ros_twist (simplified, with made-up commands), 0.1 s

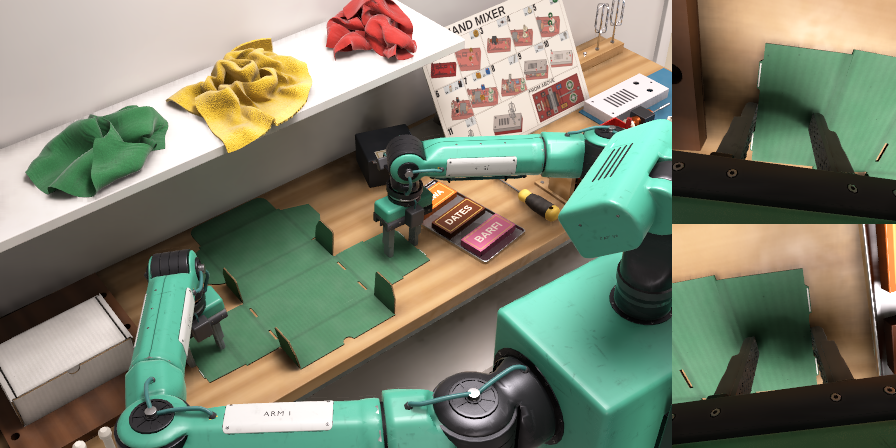R 645 -20 15, 0 7 -100, 7 -99 -7, 51. L 612 427 15, 0 -8 -100, 7 -99 8, 51. Base. Camera -438 685 1211, 67 -35 -66, -51 -86 -6

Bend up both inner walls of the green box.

right_twist: {linear: {x: -0.001, y: 0.015, z: 0.060}, angular: {x: 0.00, y: 0.00, z: 0.00}}
right_gripper: {position: 0.050}
left_twist: {linear: {x: 0.005, y: -0.011, z: 0.061}, angular: {x: 0.00, y: 0.00, z: 0.00}}
left_gripper: {position: 0.050}
cmd_vel: {linear: {x: 0.000, y: 0.000}, angular: {z: 0.00}}
